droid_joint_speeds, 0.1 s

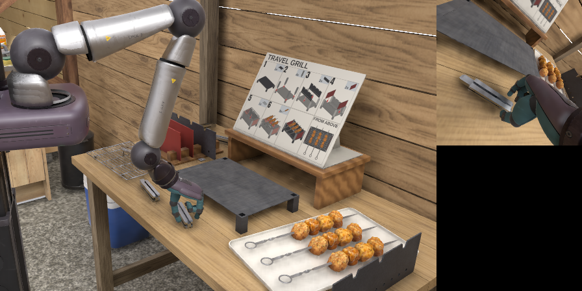R joints -5 78 -9 122 -8 -58 9, 400 -4 29, 1 0 -100, 100 6 1, 23, tips 15 21 124, 15 73 125, 6 44 74, -10 40 66, -22 39 60. Torso joints 855. Base. Camera 133 -1093 686, 29 88 -37, 95 -30 2

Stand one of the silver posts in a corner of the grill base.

[0.00, 0.00, 0.00, 0.00, 0.00, 0.00, 0.00, 0.76, 0.000, 0.000, 0.000, 0.000, 0.000, 0.000, 0.000, 0.000, 0.000, 0.000, 0.000, 0.000, 0.000, 0.000, 0.000, 0.000, 0.000, 0.000, 0.00]
